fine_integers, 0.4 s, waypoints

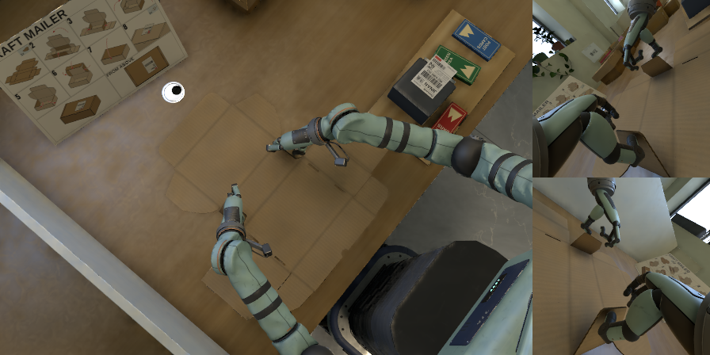R 608 -55 68, 17 17 -97, 69 68 24, 24, tips 20 15 89, 13 68 91, 6 36 62. L 609 125 70, 17 -17 -97, -69 68 -24, 25, tips 21 -14 89, 13 -68 91, 5 -36 63. Base. Camera 413 255 1422, 13 -17 -98, -77 -64 0
60792,-5476,6811,11731,27974,3377,2428,2040,1515,8893,1292,6766,9143,550,3641,6239,60861,12479,6987,-11672,27996,-3396,2506,2050,-1433,8925,1294,-6769,9121,547,-3628,6266,0,0,0

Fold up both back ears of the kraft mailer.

60912,-1167,3530,13115,25922,5394,2943,1629,887,8991,1334,6740,9149,551,3642,6250,60930,8087,3592,-13001,25973,-5421,2971,1874,-865,9007,1333,-6712,9161,548,-3630,6277,18,13,0
